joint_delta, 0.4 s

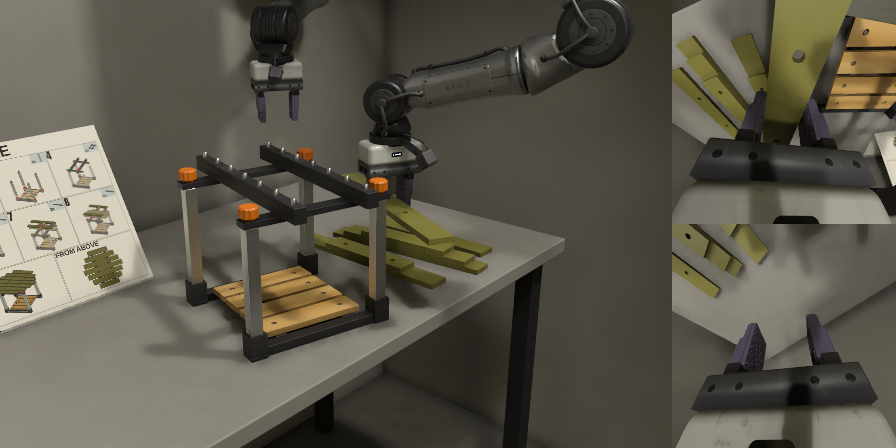R joints -55 13 -18 132 -8 -76 147, 40 -186 997, 0 0 -100, 83 -56 0, 52. L joints -10 36 -67 111 4 -75 -47, 103 144 904, 0 0 -100, 89 -46 0, 41. Torso joints 653. Base. Camera 1087 901 1317, -70 -63 -35, -66 75 -1

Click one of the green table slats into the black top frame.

R462481364390340604463500 L586660464673605460288491 B500500500
